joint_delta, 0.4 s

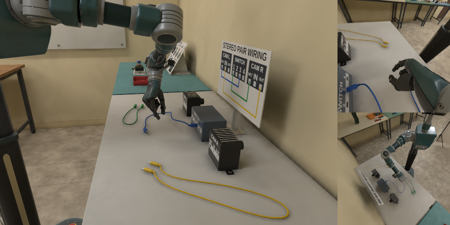R joints 80 41 -114 92 -91 95 58, 431 -263 95, 18 -40 -90, -98 -8 -16, 0, tips 24 53 119, 21 86 125, 5 40 64, -10 38 58, -21 38 54. Torso joints 802. Base. Camera -256 -862 463, 72 59 -37, 64 -77 0

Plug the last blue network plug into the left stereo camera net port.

R460440537373635554550501t500501500i500500500m500500500r499500501l501500501 B500500500
